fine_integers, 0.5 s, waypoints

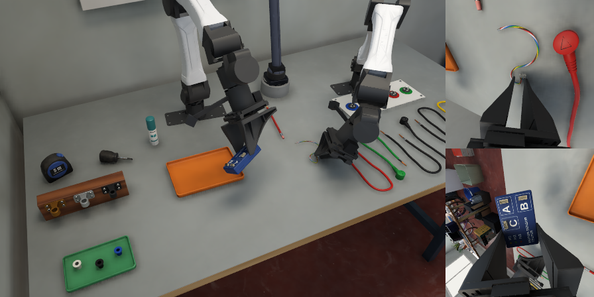R 426 -250 158, 56 24 -80, -74 -29 -61, 54. L 361 -1 20, -4 -50 -87, 29 82 -48, 17. Camera 1023 -448 751, -71 17 -68, 26 97 -2
42628,-25038,15806,-21125,14368,-4683,5426,36089,-94,2000,4618,29653,-7974,1729

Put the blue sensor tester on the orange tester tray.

42623,-25035,15798,-21142,14372,-4684,4426,36107,29,1660,4554,29749,-7959,1729
